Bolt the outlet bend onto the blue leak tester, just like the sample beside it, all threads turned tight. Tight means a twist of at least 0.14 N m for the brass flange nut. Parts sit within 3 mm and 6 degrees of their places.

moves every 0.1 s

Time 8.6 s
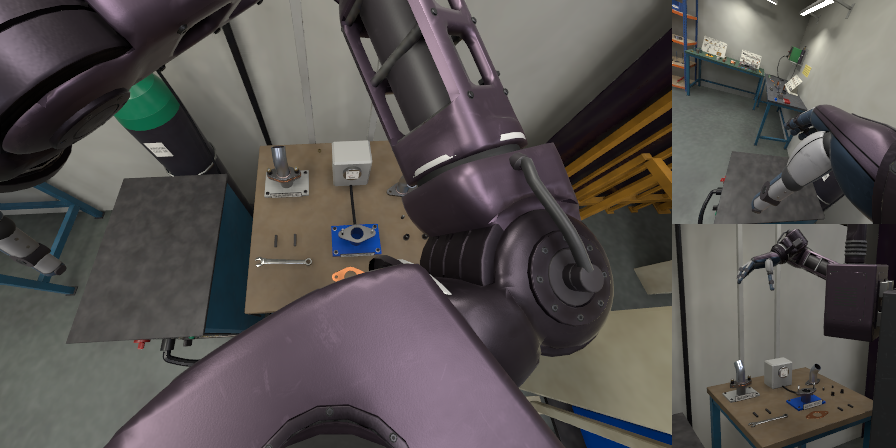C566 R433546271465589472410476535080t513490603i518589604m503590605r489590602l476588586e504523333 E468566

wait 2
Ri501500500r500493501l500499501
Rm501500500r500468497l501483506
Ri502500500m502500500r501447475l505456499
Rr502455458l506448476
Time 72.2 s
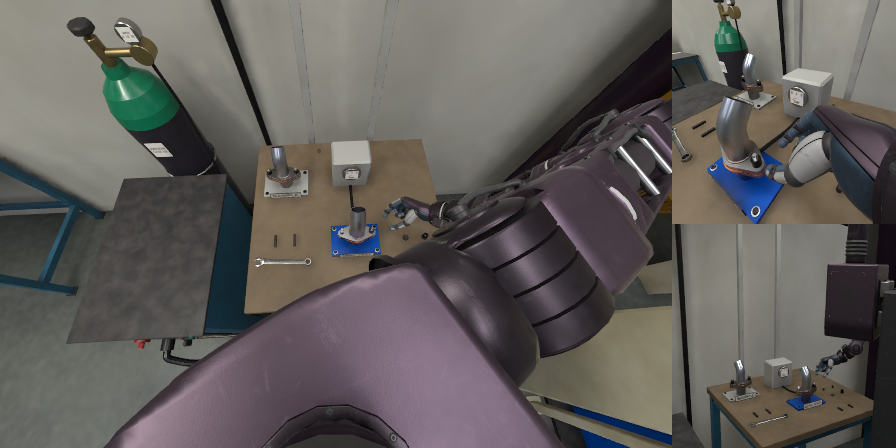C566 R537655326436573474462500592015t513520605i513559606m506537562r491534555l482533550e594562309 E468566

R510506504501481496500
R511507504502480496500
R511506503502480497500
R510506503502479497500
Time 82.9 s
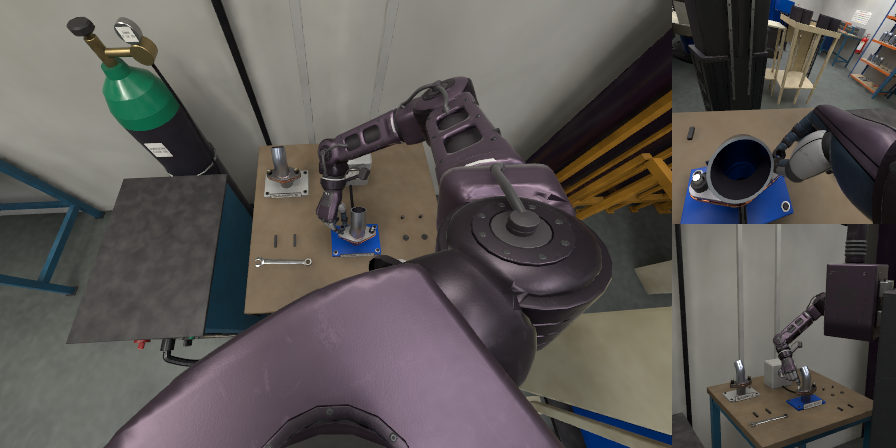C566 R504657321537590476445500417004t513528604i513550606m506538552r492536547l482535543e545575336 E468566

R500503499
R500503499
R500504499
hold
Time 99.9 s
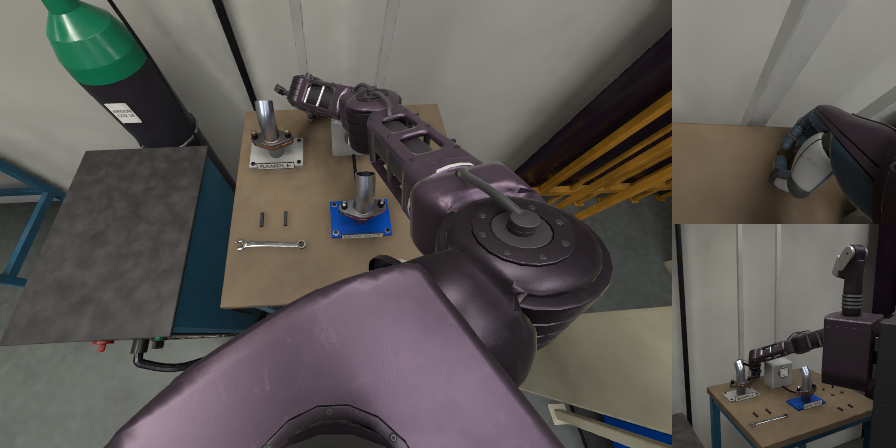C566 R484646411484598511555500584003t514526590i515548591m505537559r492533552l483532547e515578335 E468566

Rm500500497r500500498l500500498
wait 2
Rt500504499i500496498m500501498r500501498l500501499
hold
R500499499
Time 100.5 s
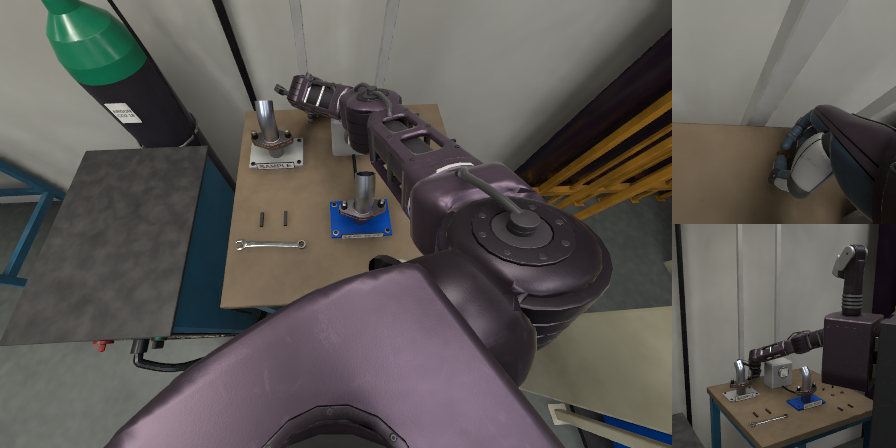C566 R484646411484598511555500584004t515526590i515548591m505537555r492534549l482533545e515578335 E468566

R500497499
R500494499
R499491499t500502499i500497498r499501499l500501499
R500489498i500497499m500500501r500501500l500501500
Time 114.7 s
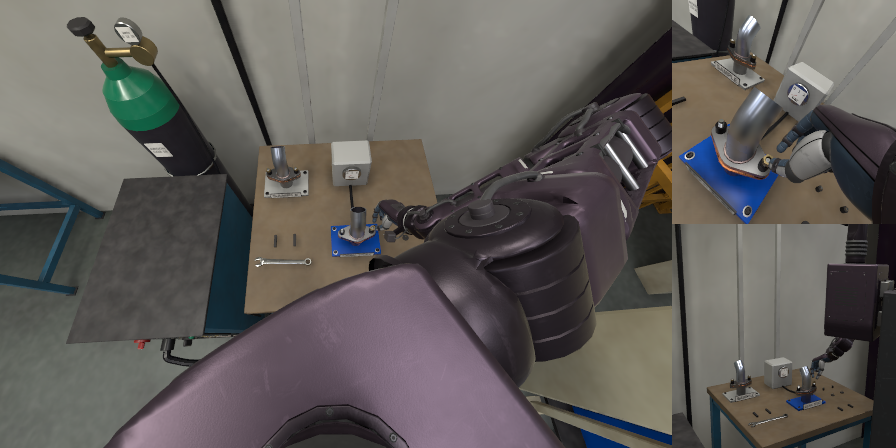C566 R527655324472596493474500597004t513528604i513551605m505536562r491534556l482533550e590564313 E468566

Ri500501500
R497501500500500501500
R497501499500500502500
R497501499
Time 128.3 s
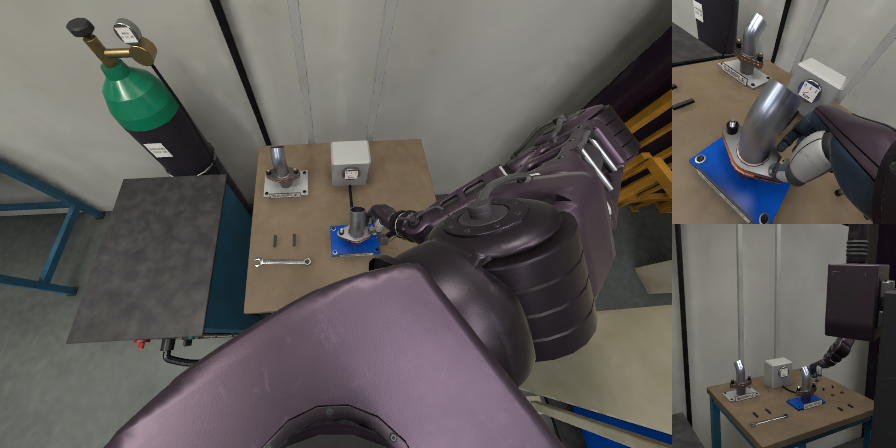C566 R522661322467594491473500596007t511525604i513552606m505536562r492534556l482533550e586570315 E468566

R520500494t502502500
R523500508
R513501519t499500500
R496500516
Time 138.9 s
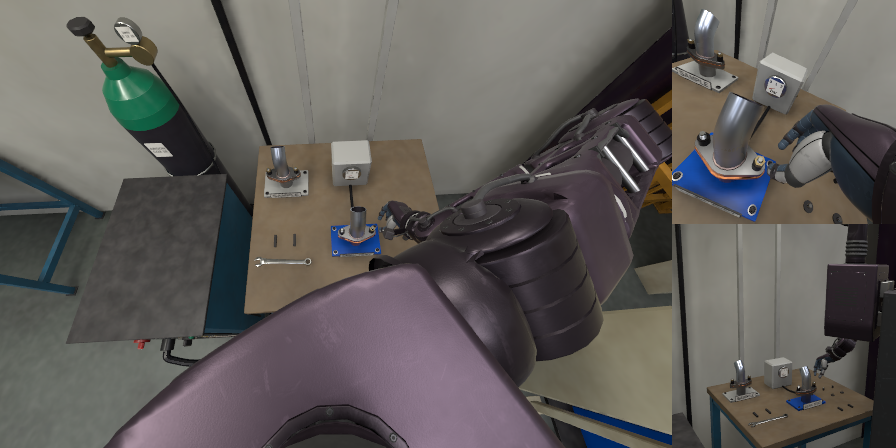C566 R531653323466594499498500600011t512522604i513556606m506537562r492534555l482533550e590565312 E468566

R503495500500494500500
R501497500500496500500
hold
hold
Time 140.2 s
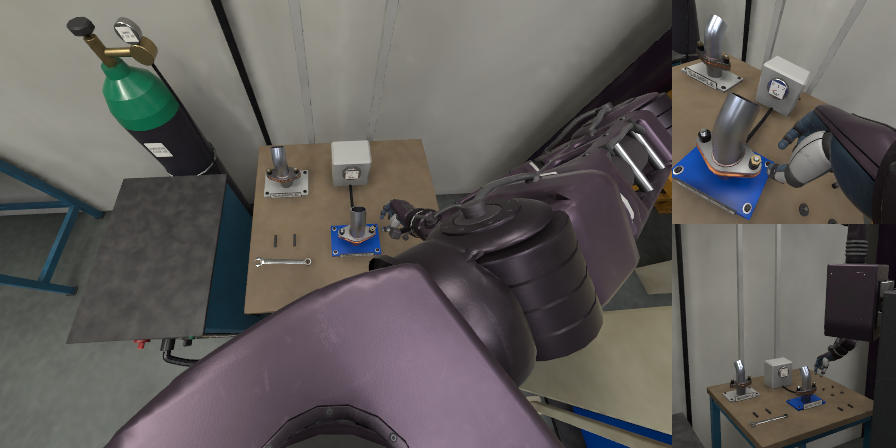C566 R532652323466594498494500600013t512522604i513557606m506537562r492534555l482533550e592562311 E468566

Rt500481502i499521501
Rt500473500i500528499
Rt501475498i501522497
hold
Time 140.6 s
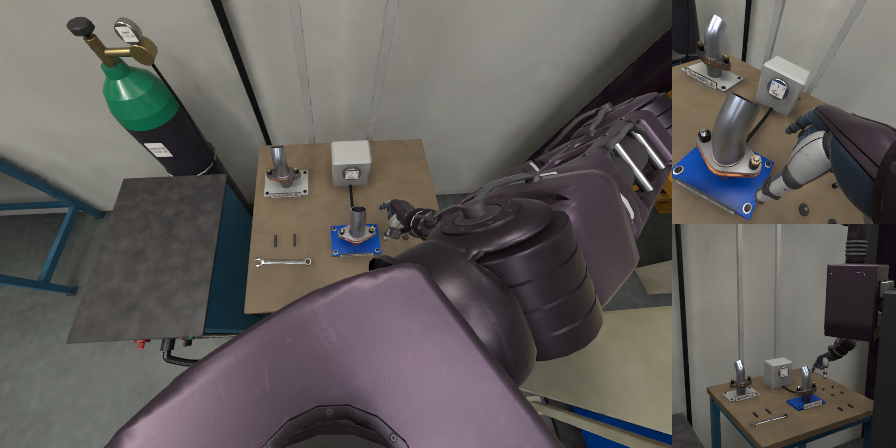C566 R532652323466594498494500600051t512497605i512584605m506537562r492534555l482533550e592562311 E468566

hold
Rt500497499
hold
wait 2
R498501502501499499500
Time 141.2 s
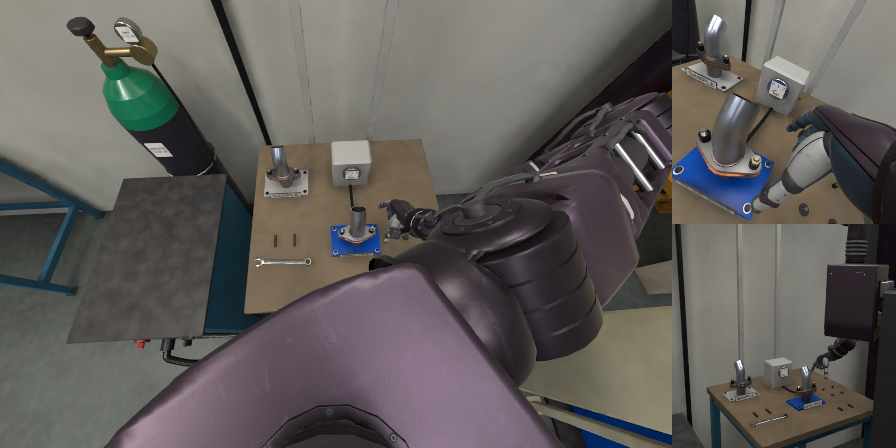C566 R532652323466594498493500600060t513489603i513588604m506537562r492534555l482533550e592562311 E468566

R497503505501498497500
R496505509502496495500
R494507513503494493500
R492508516505492491500
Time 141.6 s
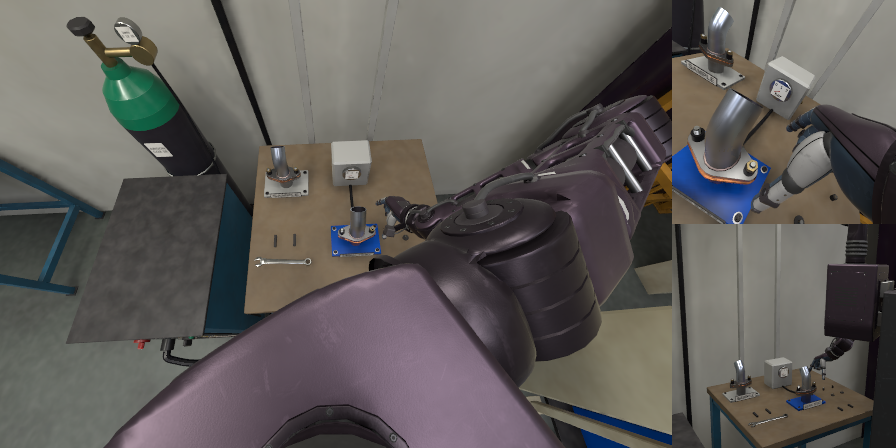C566 R530655328473596499487497599060t513489603i513588604m506537562r492534555l482533550e591564312 E468566

R491510520505490490500
R490511524505489488500
R488511528505488486500e490514506
R487511530505488485500e488515507
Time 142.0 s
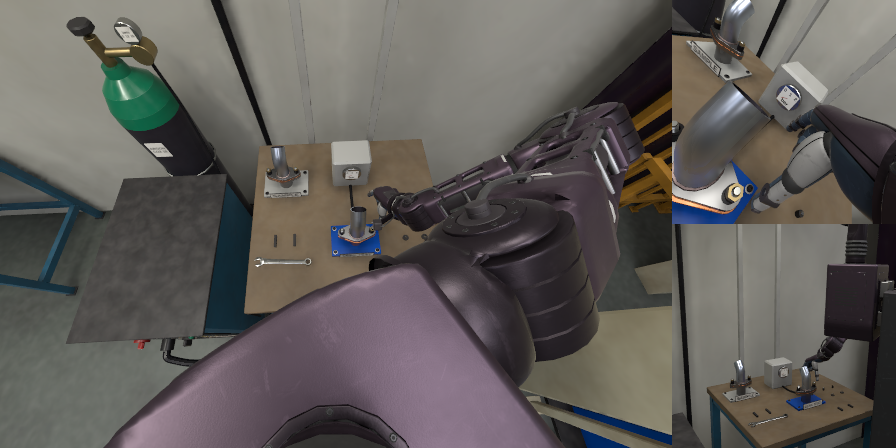C566 R527660338489599503471494595060t513489603i513588604m506537562r492534555l482533550e587569315 E468566

R488511532504488484500e487515507
R489509535502488484500e485514509
R492509535499489483500e484512510
R496508535495491484500e484508511
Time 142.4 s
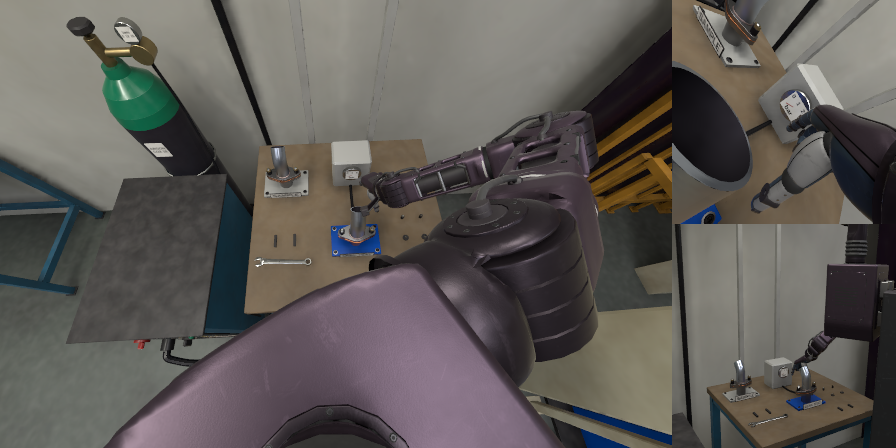C566 R524664351511599504456502590060t513489603i513588604m506537562r492534555l482533550e581575319 E468566

R502505532492493485500e485504511
R508502528489496488500
R512499524486499492500
R513494522486502496500i500503499
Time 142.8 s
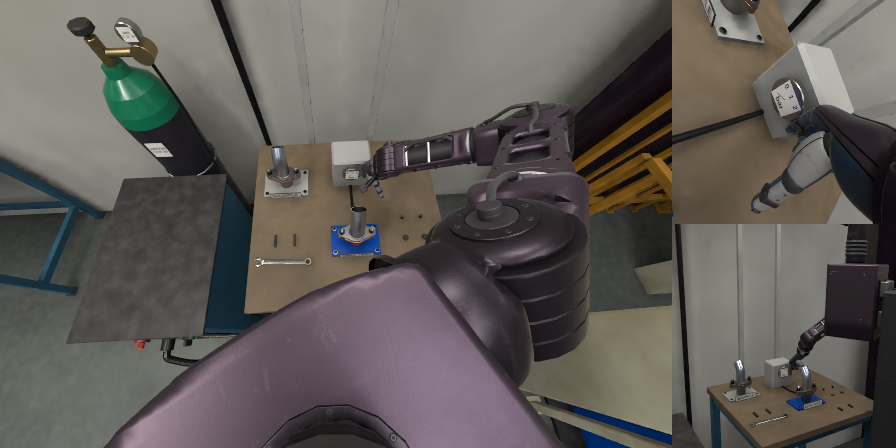C566 R528665362525596488453523585058t513489603i514584605m506537562r492534555l482533550e575575323 E468566

R511489521486503499500
R509485525487505502500i498507497m500500501
R508480535488507506500i498506498e493484511
R505476544489508509500i498507497m500501503e492482512
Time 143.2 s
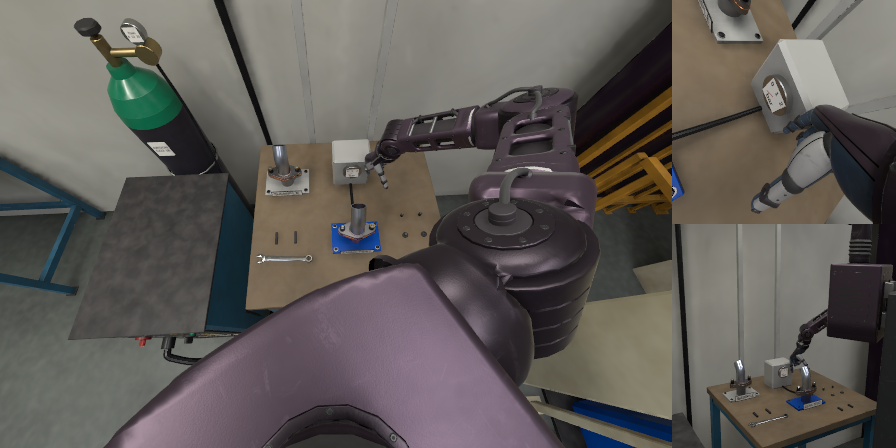C565 R531660368521594473454534582054t513489603i518580607m506533558r492534555l482533550e574571331 E468566

R500507508500500499500t500505501i497505498m500503504e501501499 B500500500
R497513504i492513496
Ri491516495m499502503
Ri494510496m499504505
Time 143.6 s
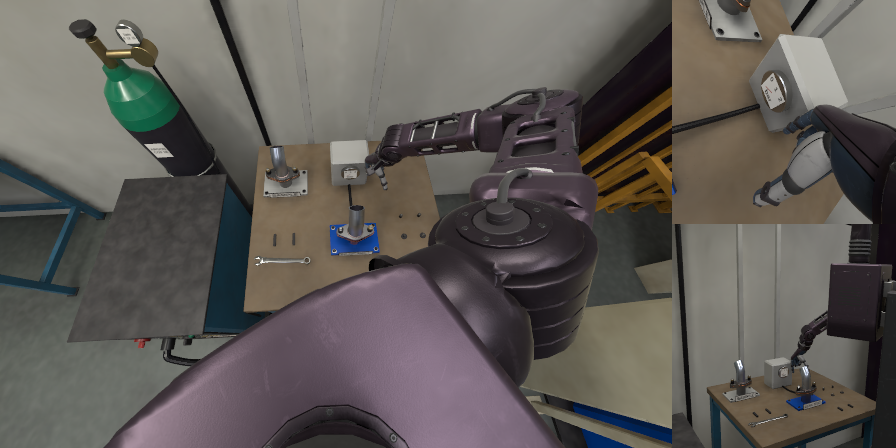C566 R530662365522595478452530583051t513494604i515582606m505534560r492534555l482533550e573571327 E468566

hold
R496502506t500504500i497500497m500503503
R498500504t500510495i498491489m500502501
R500496501t500513488i499491487
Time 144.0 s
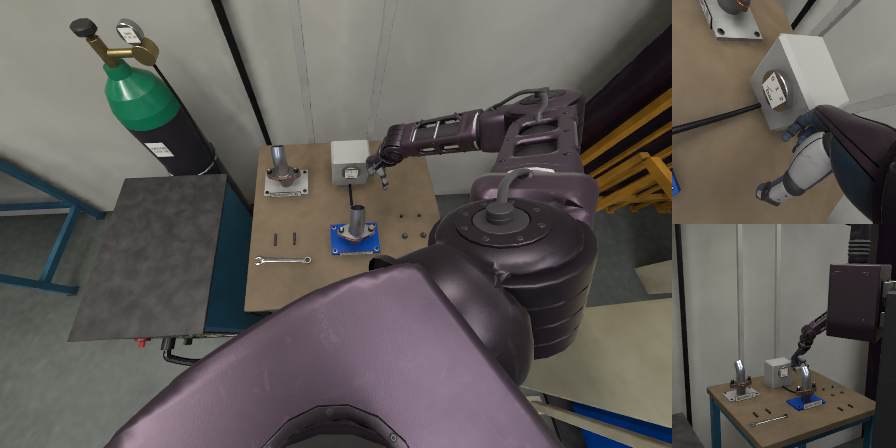C566 R531661364522595476453531582035t513502602i514563601m505537562r492534555l482533550e575571327 E468566

R504489498497501500500t500511487i500499487
R507479499498502503500t500509491i499502494
R509469504500503506500t500510496i499497497
R508464510500504508500t501510499i499498499
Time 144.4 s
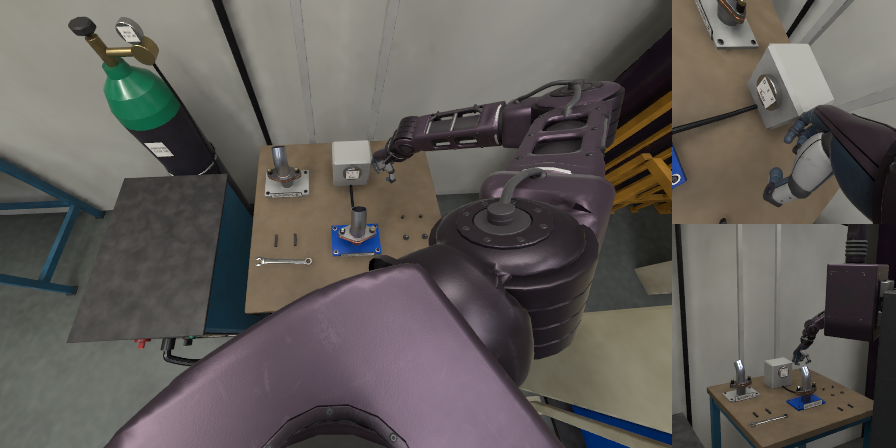C566 R535653363517595475453530583020t513515591i514559592m505537562r492534555l482533550e581565322 E468566

R505463517500504510500t501504499
R502466523500504512500t500502500
R498471530501505513500t500502500
R495477535501505513500t500499500i500498500
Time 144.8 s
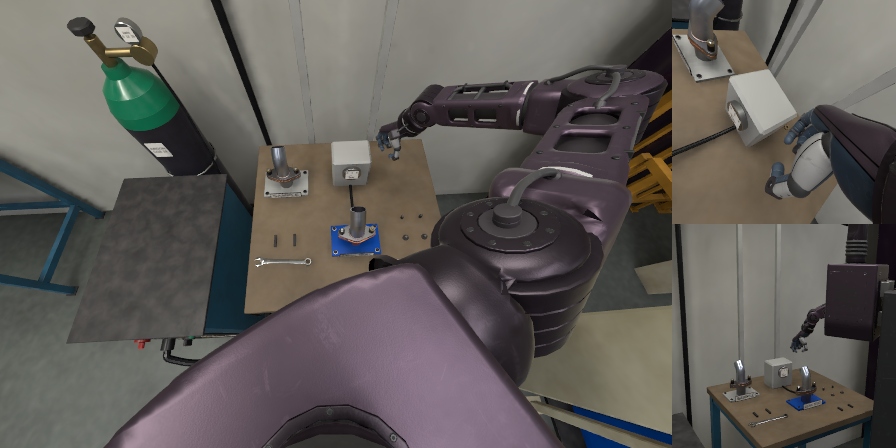C566 R535640373499597475453522586015t514519591i514558592m505537562r492534555l482533550e585560320 E468566

R492483539501505512500t500505498i501493498m500500499r500500499l500500499
R490487541501505512500t500501500i500499500m500499500r500501500l500499500
R490490542502505511500i500502500r500500501
R490492541502504511500m500500501r500500501
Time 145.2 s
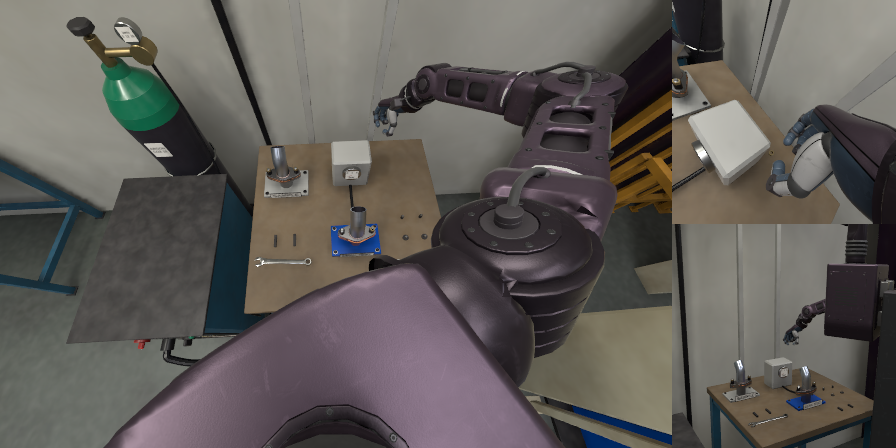C566 R531635389482596477456513589013t514521591i514557591m505536562r492534556l482532550e579563324 E468566

R490493540502504510500
R490494537502505510500
R491496531502505508500
R493497524501504506500
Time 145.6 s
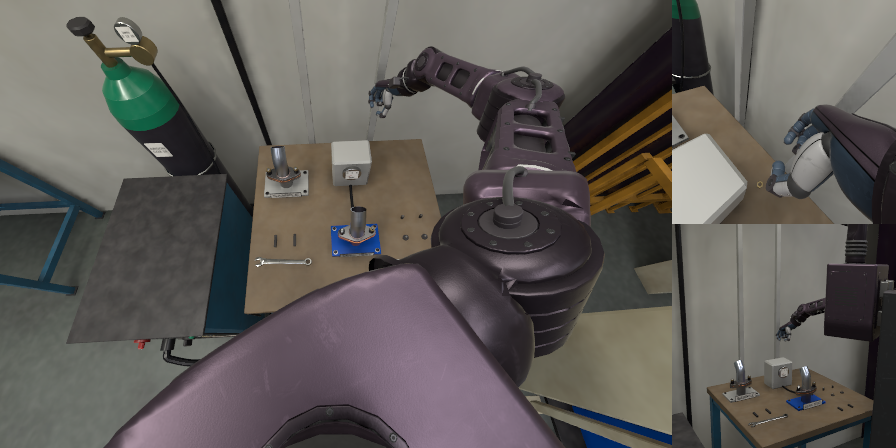C566 R527633404469593480460506592014t514521591i514558591m505537563r492534556l482532550e567570330 E468566

R495497517501502504500
R497497510501501503500
R498498504
hold
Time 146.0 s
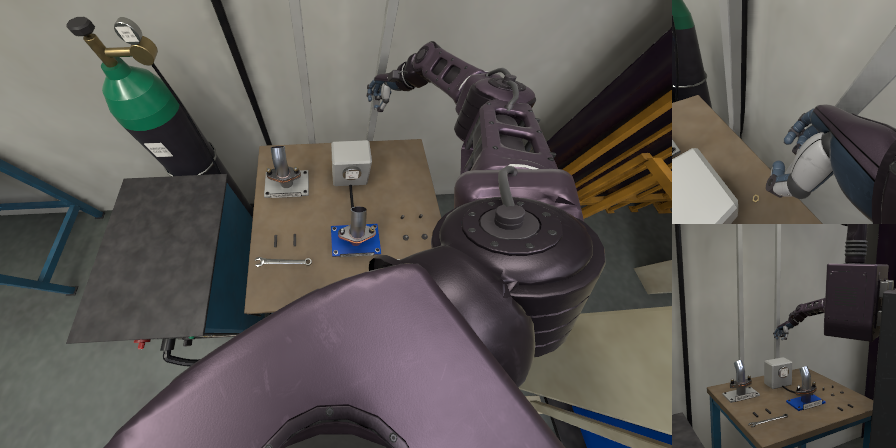C566 R526633408465592481461504592014t514520591i514558591m505537563r492534556l482532550e560572333 E468566

hold
hold
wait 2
R500499497
R500499496
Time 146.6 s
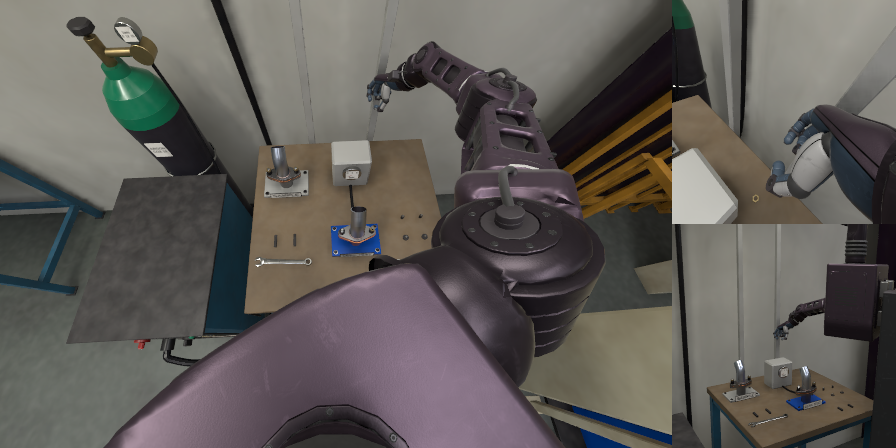C566 R526633408465592481461504592014t514520591i514558591m505537563r492534556l482532550e560572333 E468566

hold
hold
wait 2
R499503499e500502501
R499508499e500508501
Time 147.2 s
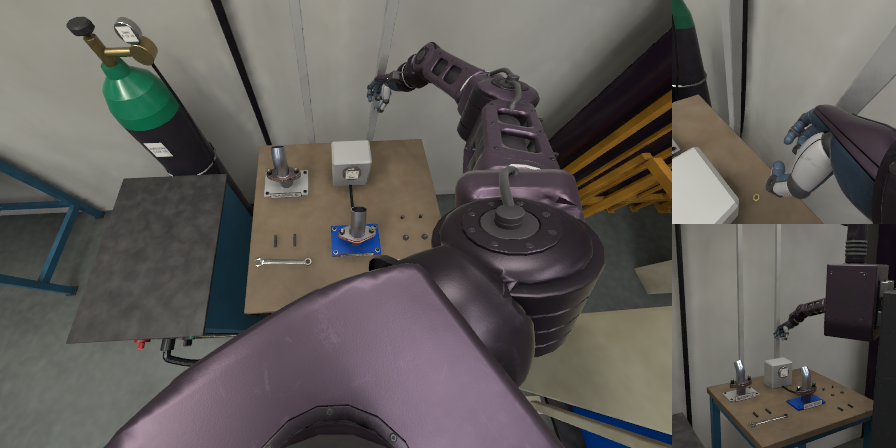C566 R526633408465592481461504592014t514520591i514558591m505537563r492534556l482532550e561571333 E468566

R500515499e500515500
R499520498e500522499
R499526498e498526500
R499531498e496530500
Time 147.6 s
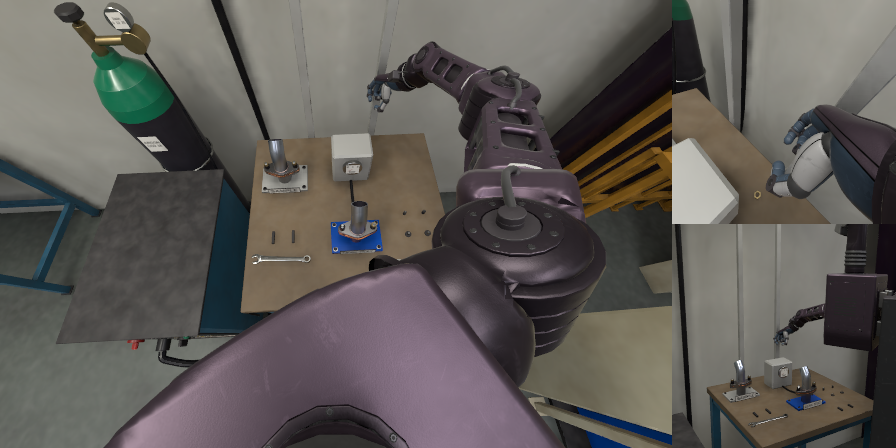C566 R526633408465592481461504592014t514520591i514558591m505537563r492534556l482532550e561571333 E468566

R499529499e496529500
R500525499e499526500
R500524499e500525500
R500523498e500525500
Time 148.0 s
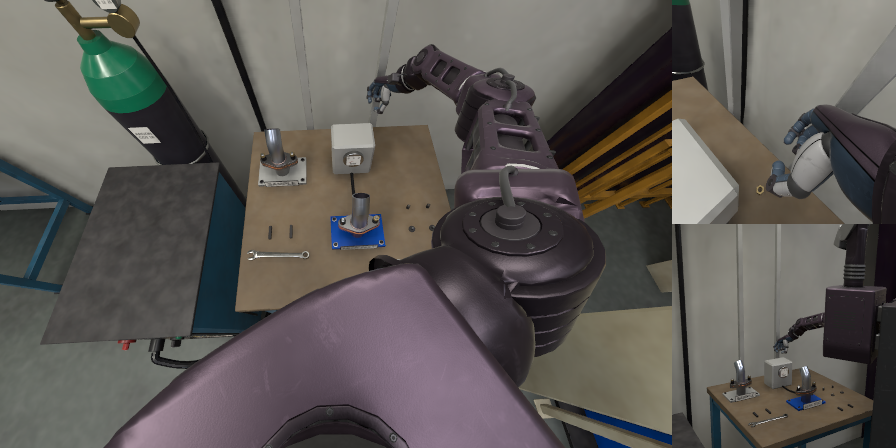C566 R526634408465592481461504592014t514520591i514558591m505537563r492534556l482532550e560573333 E468566

R499524498e500525500
R500523498e500525500
R499523499e500525500
R499523499e500525500
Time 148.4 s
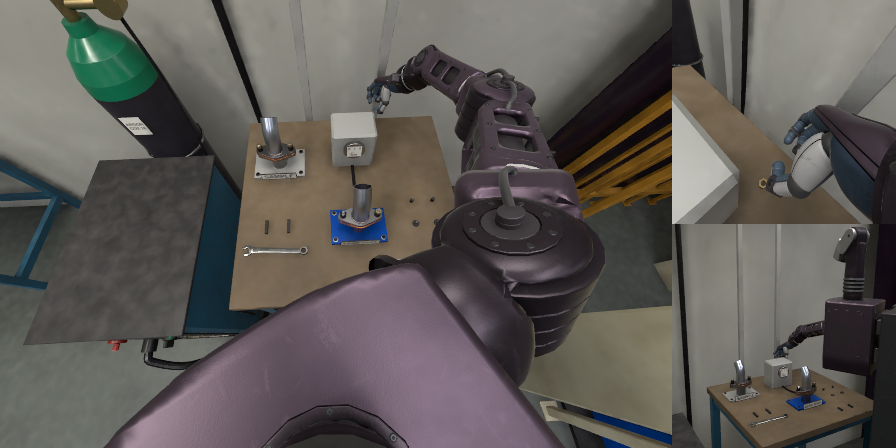C566 R526634408465592481461504592014t514520591i514558591m505537563r492534556l482532550e560572333 E468566

R499523499e500525500
R500523498e500525500
R500523498e501524500
R500519498e503522500
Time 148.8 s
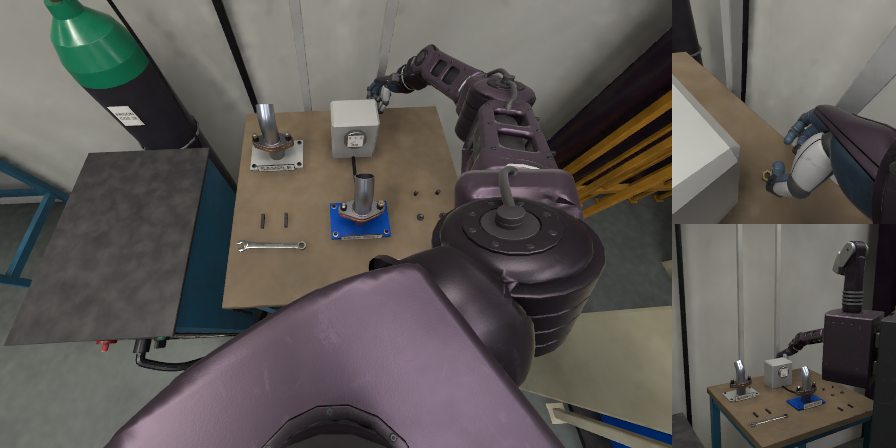C566 R526634408465592481461504592014t514520591i514558591m505537563r492534556l482532550e560572333 E468566

R499513499e503517500
R499507499
hold
R499499498
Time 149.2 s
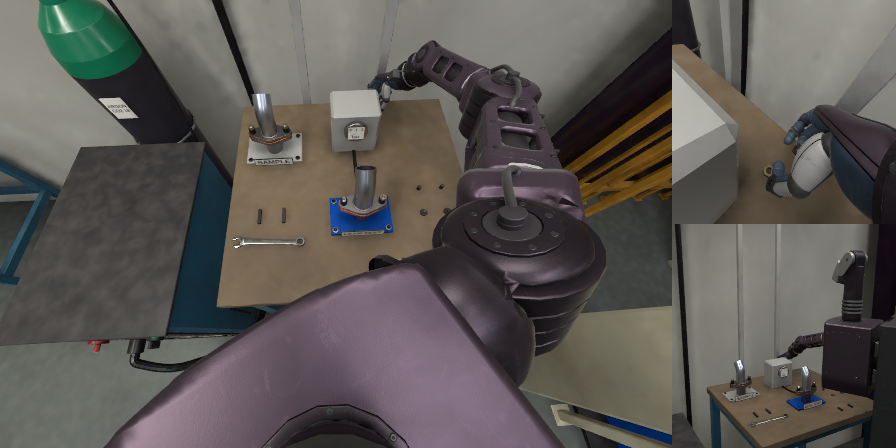C566 R526632408465592481461504592014t514520591i514558591m505537563r492534556l482532550e561571333 E468566

hold
hold
R500501498
R499504496501500501500
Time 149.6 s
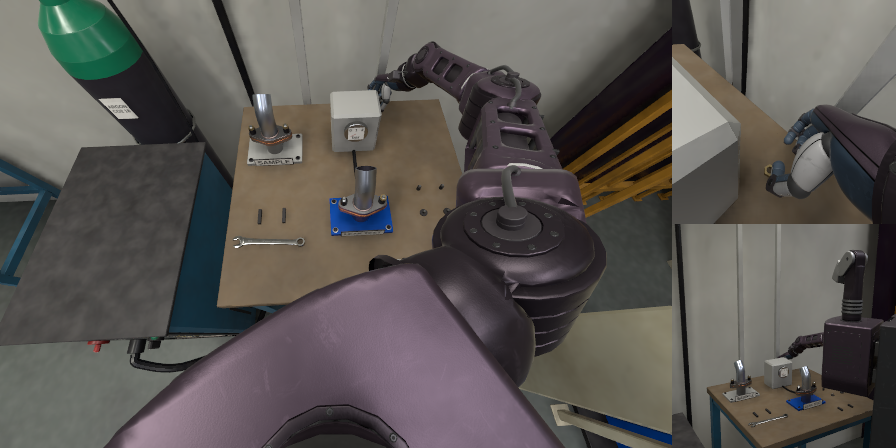C566 R526633408465592481461504592014t514520591i514558591m505537563r492534556l482532550e561571333 E468566

R499508493502499501500
R499513492502498502500
R499515492502498502500
R499515493502499501500
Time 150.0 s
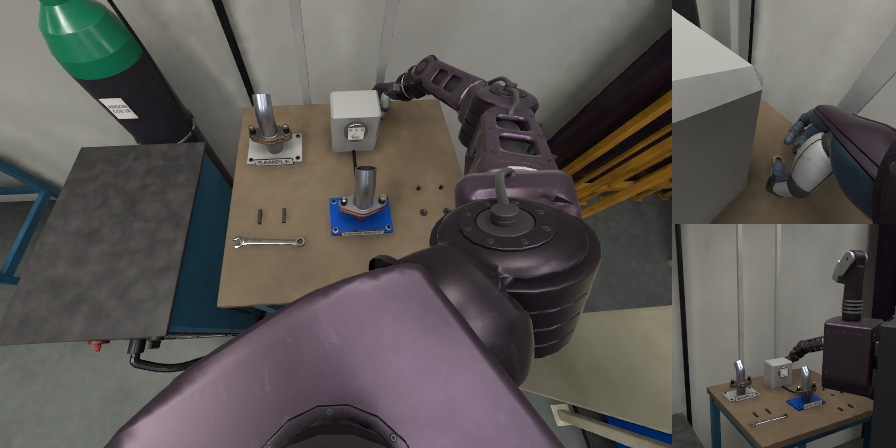C566 R526638405463591483459501591014t514520591i514558591m505537563r492534556l482532550e562574331 E468566

R499513495
R499510498
R499507499
R499503499
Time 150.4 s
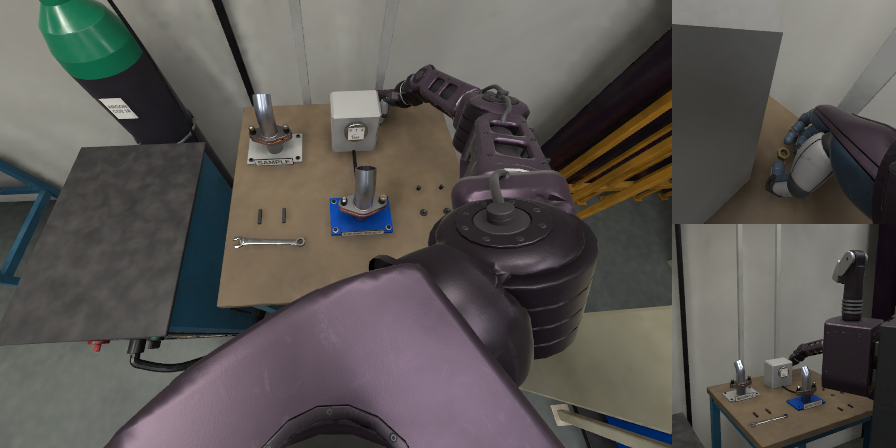C566 R526642405463591484459500591014t514520590i514558591m505537563r492534556l482532550e561577331 E468566

Rt500501500
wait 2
R498501499t500505500i500495500
R497502499
hold
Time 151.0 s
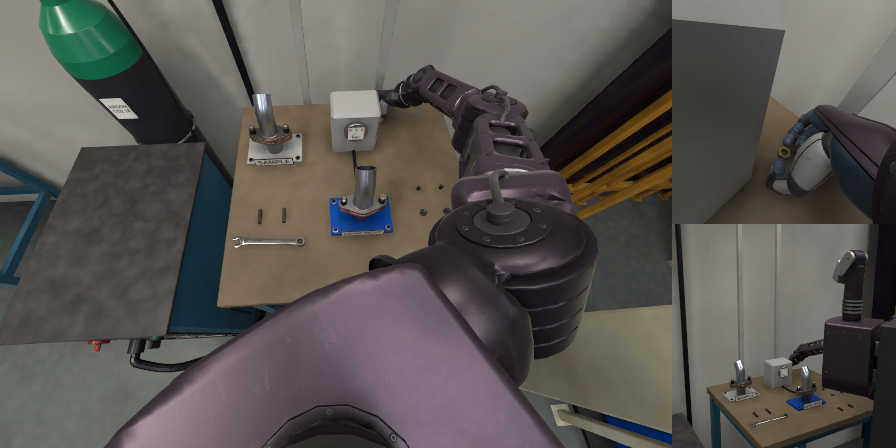C566 R525642405463591484459500591009t515524590i515554591m505537563r492534556l482532550e560577331 E468566

Ri501496501
Ri501496501
Rt499497501i500496501
Ri500495500
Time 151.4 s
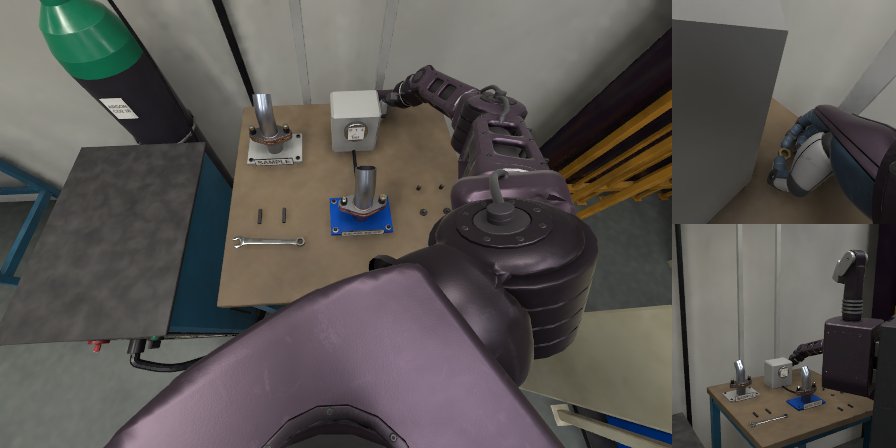C566 R525642405463591484459500591005t515525590i516550592m505537563r492534556l482532550e560577331 E468566

Ri500495500
Rt500499500i500499500
Rt500503500i500499499m500500499r500500499l501501499
Rt500505499i500498498m500500497r500500497l501500498
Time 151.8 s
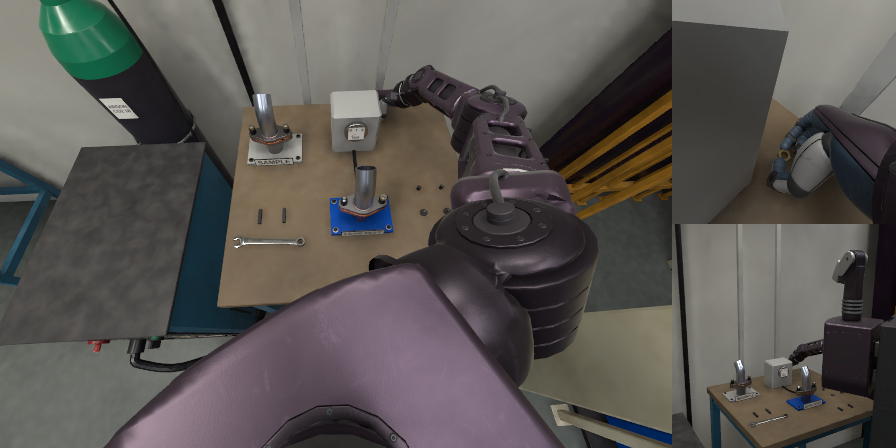C566 R525642405463591484459500591005t515524590i515547592m505537563r492534556l482532550e560577331 E468566

Rt500504499l501500498
Rt500504499i501496498m500500497l500500498
Rm500500497r500500498l500500498
hold
Rm500500497r500500498l501501498
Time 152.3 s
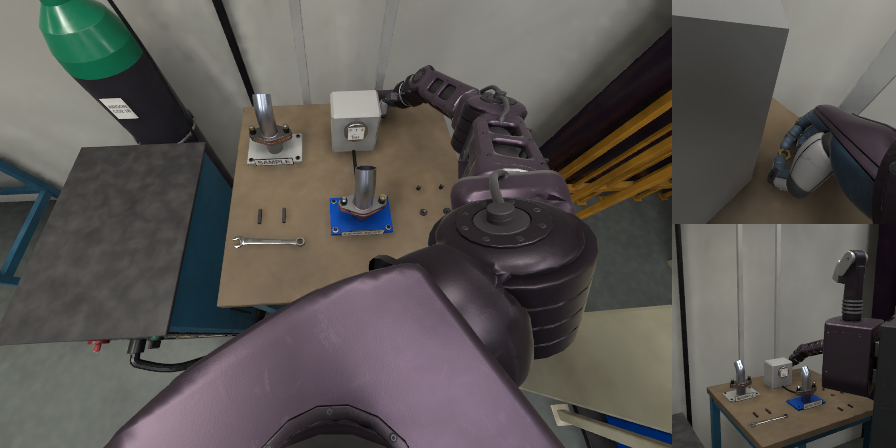C566 R525642405463591484459500591003t515526590i516548591m505537557r492534552l482533546e560577331 E468566

hold
Rm500500497r500500498l500501498
R499500499
R499498499
R499495499m500501499r500501499l500501499
R499492498t499502499i500496499m500501500
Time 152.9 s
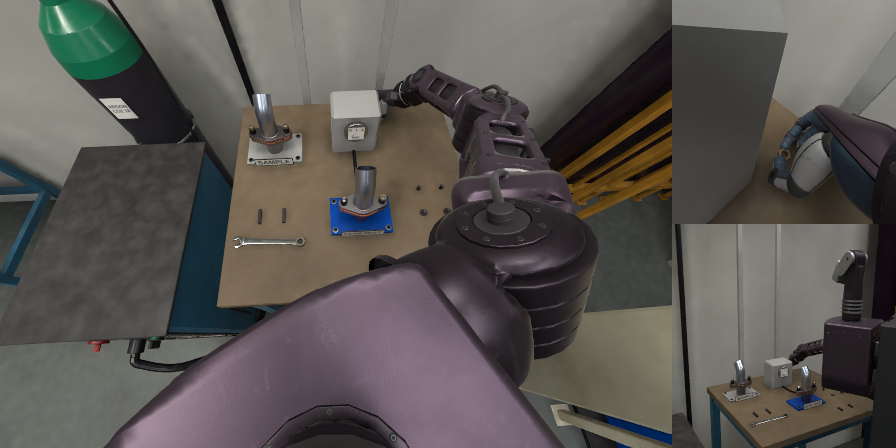C566 R525641405463591483459500591004t515526590i516548591m505537554r492534550l482534544e561577331 E468566

R500489498t500501499i500497499m500500501
R500488498m500500502r500501501l500500501
R500488499
R499490499t500501500m500500502l500499502
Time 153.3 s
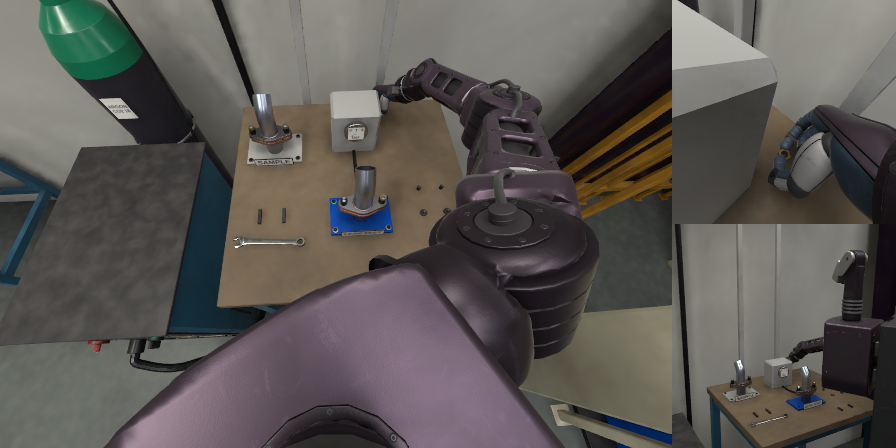C566 R525637405463592484459500591004t515526590i515548592m505537555r492535550l482535545e564574331 E468566

hold
R499497498
hold
hold
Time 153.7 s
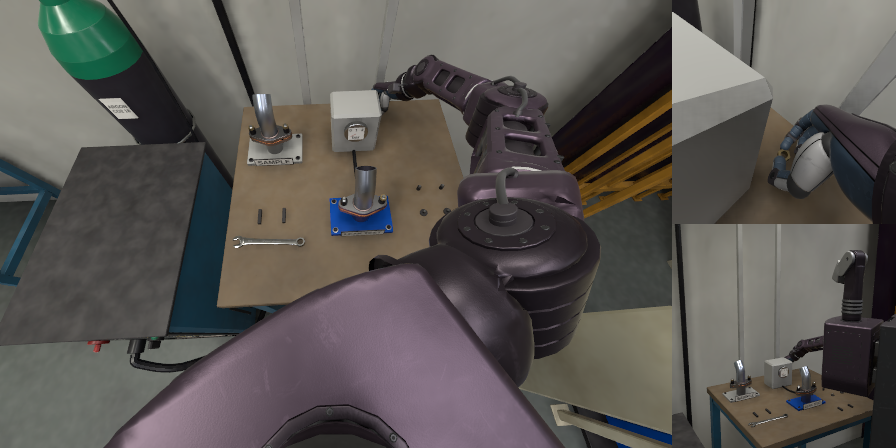C566 R525636405463592484459500591004t515526590i515548592m505537557r492535550l482534546e565573330 E468566

hold
R500498499
R500494499e498495501
R499487499e498488501
R499481498e498482501
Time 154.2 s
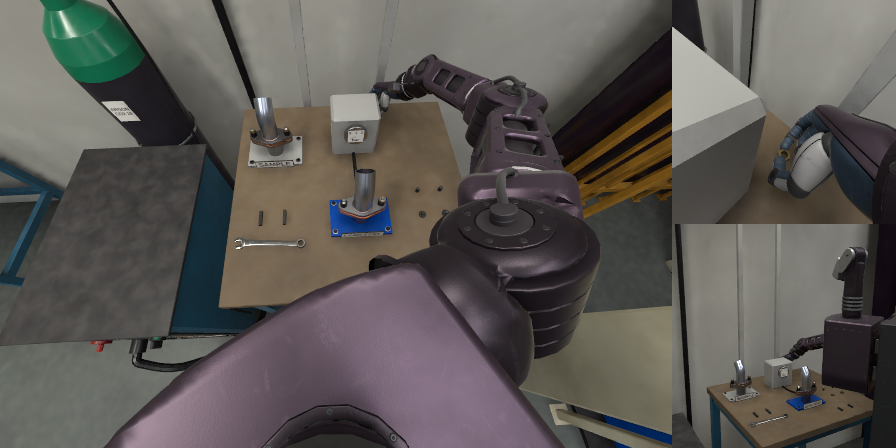C566 R525636405463591483459500591004t515526590i515548592m505537557r492535550l482534546e564574330 E468566

R499476498e499478500
R499471498e501474500
R499468499e502472500
R500471499e501474500
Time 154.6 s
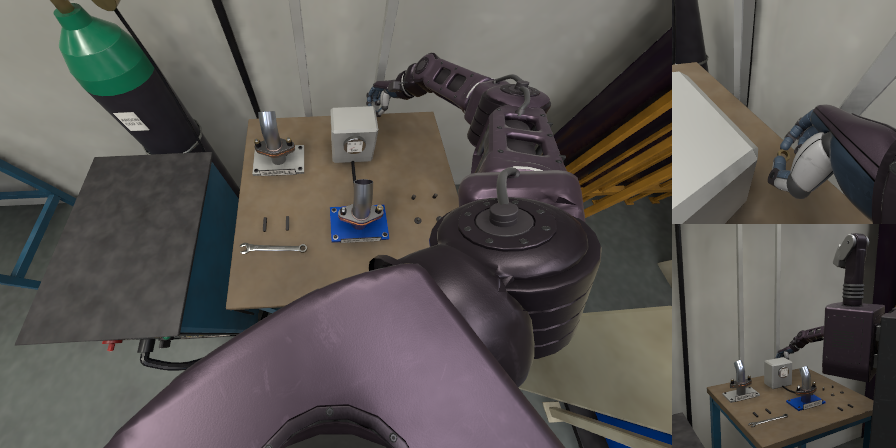C566 R525634405463592484459500591004t515526590i515548592m505537557r492535550l482534546e565574330 E468566

R500473499e500475500
R500475498e499476500
R499475498e499476500
R499475498e499476500
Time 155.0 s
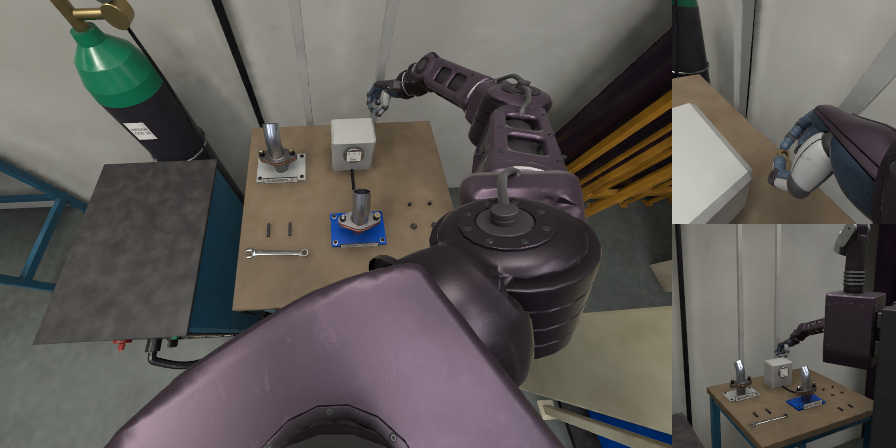C566 R525635405463591483459500591004t515526590i515548592m505537557r492535550l482534546e565574330 E468566

R499474499e499476501
R500475499e499477501
R500476499e499478500
R500477498e499478500
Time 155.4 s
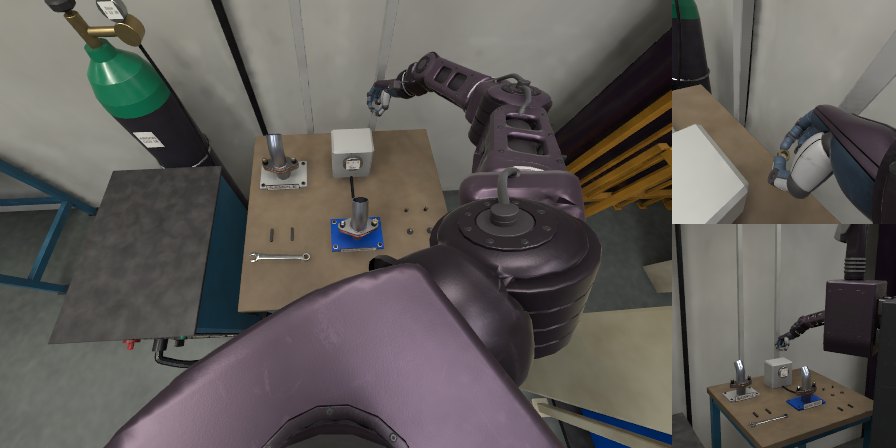C566 R525634405463591484459500591004t515526590i515548592m505537557r492535550l482534546e565573330 E468566

R499476498e499477500
R499476498e498477501
R499479499e496479501
R499485499e496484501
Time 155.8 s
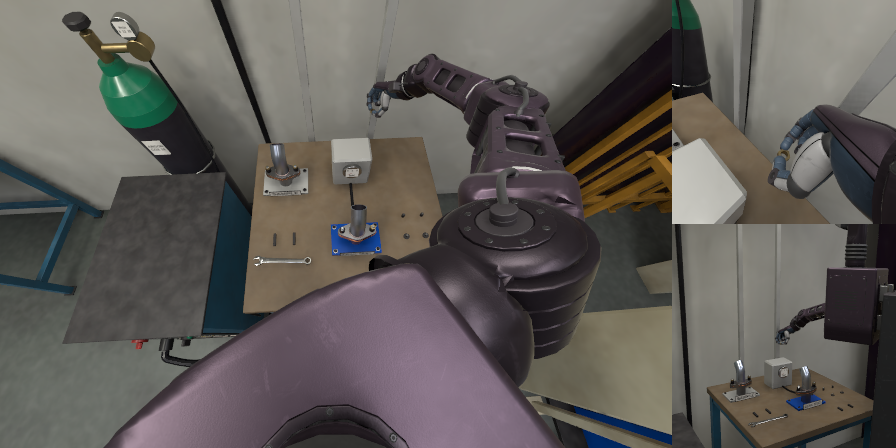C566 R525636405463591484459500591004t515526590i515548592m505537557r492535550l482534546e565574330 E468566

R499491498e498492501
Re500497500
hold
hold
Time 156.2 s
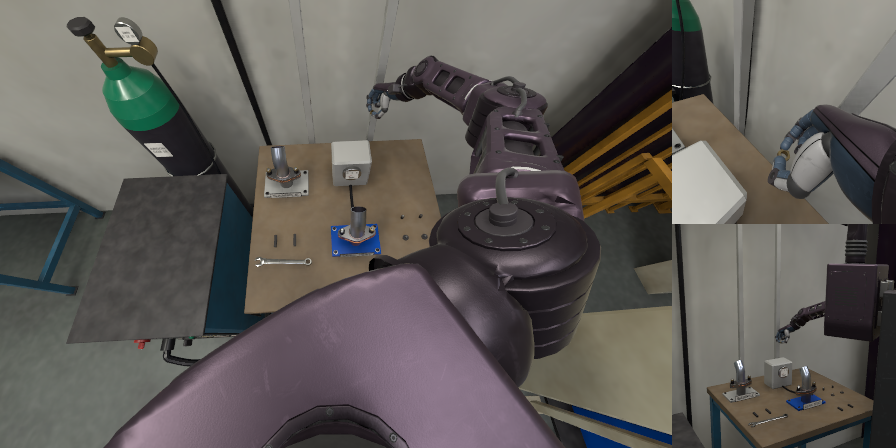C566 R525636405463591483459500591004t515526590i515548592m505537557r492535550l482534546e564573330 E468566

R499498499
hold
R499498498500499500500
R498499496500497501500
R497499493500494501500
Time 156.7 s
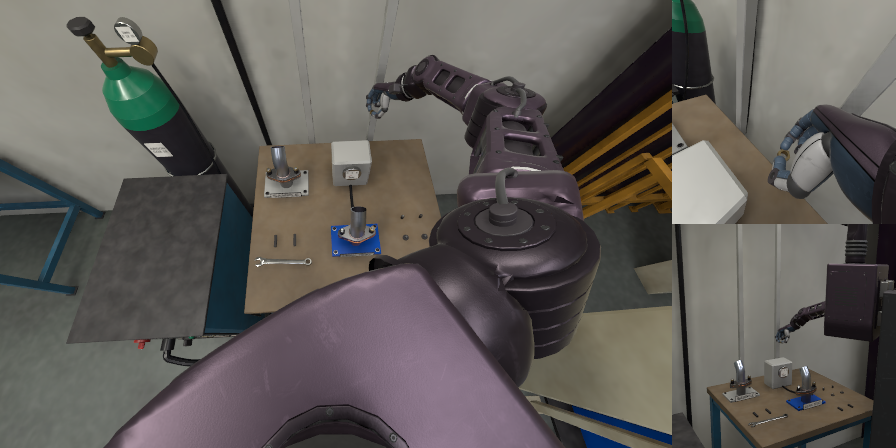C566 R525636404463591482457500590004t515526590i515548592m505537557r492535550l482534546e564573330 E468566

R495499489500490500500
R493499485500486499500
R491500482500483500500
R491500480500481500500
